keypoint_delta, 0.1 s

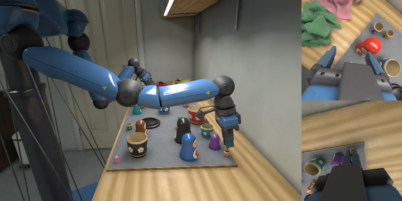R 272 379 578, 17 99 0, -1 0 -100, 8. L -5 315 1223, 51 81 27, 47 0 -88, 94. Base. Camera 449, -2 32 95, 100 6 0

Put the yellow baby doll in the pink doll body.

R500513500501500496501500505 L500500500 B500500500
